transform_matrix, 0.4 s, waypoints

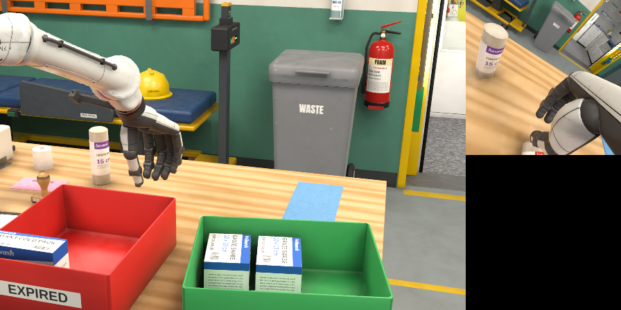R 195 754 86, 0 0 -100, 17 99 0, 27, tips 22 41 177, 30 89 178, 6 89 177, -18 92 173, -40 93 155. Camera 721 -496 615, -23 91 -34, 97 25 2
matrix: -0.986 0.169 0.000 0.195 0.169 0.986 -0.004 0.754 -0.001 -0.004 -1.000 0.086; gripper: 0.027; thumb: 0.022 0.041 0.177; index: 0.030 0.089 0.178; middle: 0.006 0.089 0.177; ring: -0.018 0.092 0.173; little: -0.040 0.093 0.155

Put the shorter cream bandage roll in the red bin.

matrix: -0.804 0.595 0.006 0.203 0.595 0.804 -0.009 0.730 -0.010 -0.004 -1.000 0.111; gripper: 0.078; thumb: 0.021 0.016 0.177; index: 0.030 0.117 0.178; middle: 0.006 0.117 0.178; ring: -0.018 0.118 0.173; little: -0.039 0.121 0.155
